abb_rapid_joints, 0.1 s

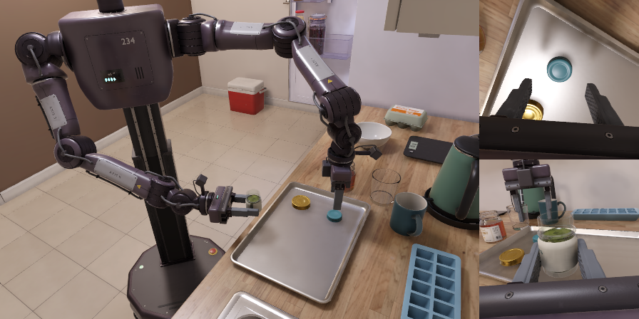R joints 28 -5 -72 56 2 19 -154, 473 306 87, 38 93 0, 93 -38 0, 42. L joints 93 63 -120 63 -66 13 -19, 493 536 81, 0 -1 -100, 93 -37 1, 68. Torso joints 885. Camera 1154 148 684, -83 15 -53, 22 97 -7
T_ROB_R: MoveAbsJ [28.3,-4.9,-71.9,56.2,2.1,19.0,-154.2], vmax, fine, tool0;
T_ROB_R: g_MoveTo 41.8;
T_ROB_L: MoveAbsJ [93.2,62.9,-119.6,63.2,-65.8,13.3,-18.7], vmax, fine, tool0;
T_ROB_L: g_MoveTo 68.0;
Set_torso [884.8];

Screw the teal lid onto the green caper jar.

T_ROB_R: MoveAbsJ [28.2,-4.7,-71.9,56.8,2.1,18.7,-154.2], vmax, fine, tool0;
T_ROB_R: g_MoveTo 32.1;
T_ROB_L: MoveAbsJ [92.2,62.5,-119.5,62.6,-64.9,12.9,-17.8], vmax, fine, tool0;
